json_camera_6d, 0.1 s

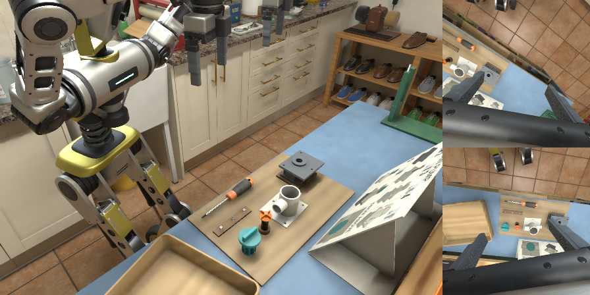R -25 -171 681, 1 80 60, 44 -54 72, 110. L 155 -333 932, 1 80 60, 44 -54 72, 110. Base. Camera 1494, -1 -80 -60
{"right": {"position": [-0.025, -0.171, 0.681], "rotation": [-0.898, -0.255, 0.358, 0.440, -0.540, 0.718], "gripper": 0.110}, "left": {"position": [0.155, -0.333, 0.932], "rotation": [-0.899, -0.255, 0.357, 0.439, -0.540, 0.718], "gripper": 0.110}, "base": [0.000, 0.000, 0.000]}

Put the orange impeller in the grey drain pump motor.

{"right": {"position": [-0.026, -0.171, 0.681], "rotation": [-0.898, -0.255, 0.358, 0.439, -0.539, 0.718], "gripper": 0.110}, "left": {"position": [0.154, -0.333, 0.933], "rotation": [-0.899, -0.254, 0.358, 0.438, -0.540, 0.719], "gripper": 0.110}, "base": [0.000, 0.000, -0.115]}
